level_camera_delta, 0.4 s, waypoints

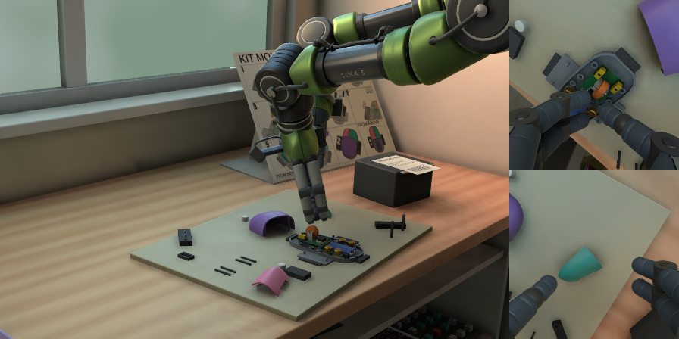R 120 366 1257, 0 100 0, 11 0 99, 71, tips 0 -44 146, 12 43 146, -12 43 147. L 111 390 1078, 25 94 -23, 4 23 97, 8, tips 0 13 146, 12 -12 147, -12 -11 147. Base. Camera 457, 1 29 96, 100 -3 0

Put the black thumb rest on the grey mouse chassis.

R500500500500500500501t500500500i500500500m500500500 L449476502503493508547t500525500i500475500m500475500 B500500500
